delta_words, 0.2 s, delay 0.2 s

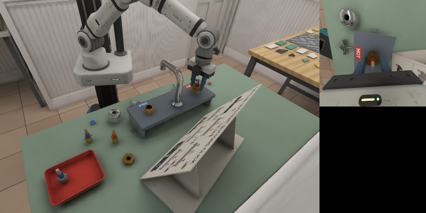R 198 483 669, 0 100 0, 72 0 -69, 39. Camera 1414, 3 68 73, 100 -5 0

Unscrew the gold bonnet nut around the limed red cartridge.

R up 1 near 1 ccw 50 close 39
